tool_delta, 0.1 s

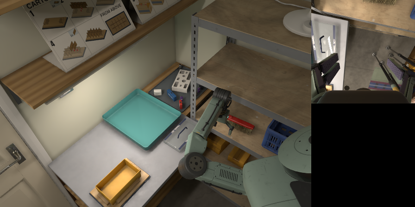R 228 1116 872, 0 100 0, 86 0 -51, 120. Base. Camera 1300, -6 71 70, 100 9 0

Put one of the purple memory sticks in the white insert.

R500499501500500500500 B547518512
